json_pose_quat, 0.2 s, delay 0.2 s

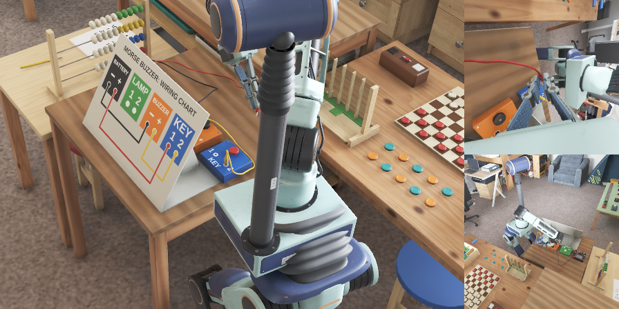R 355 -92 865, -71 -4 -71, -69 -19 70, 10. Base. Camera -929 705 2110, 63 -36 -69, -46 -89 4
{"arm": {"position": [0.355, -0.092, 0.865], "rotation": [0.258, 0.718, -0.581, -0.284], "gripper": 0.010}, "base": [0.000, 0.000, 0.000]}

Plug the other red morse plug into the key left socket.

{"arm": {"position": [0.347, -0.038, 0.863], "rotation": [0.337, 0.461, -0.801, -0.181], "gripper": 0.000}}
